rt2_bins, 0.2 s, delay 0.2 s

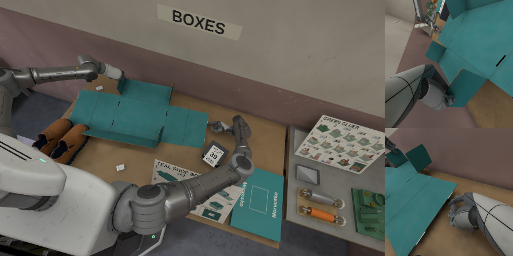R 618 -410 16, -38 53 -76, 90 40 -17, 0, tips 27 86 102, 31 118 131, 6 43 71, -11 41 63. L 769 238 163, 57 9 -82, -1 99 11, 0, tips 17 -43 133, 18 -57 135, 7 -48 68, -11 -47 60. Base. Camera 86 -316 1062, 46 3 -89, 23 -97 9

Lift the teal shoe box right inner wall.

0 128 129 128 128 128 128 255 128 128 128 128 128 128 128 128 128 128 128 128 132 128 122 128 128 128 255 128 128 128 128 128 128 128 128 128 128 128 128 128 128 128
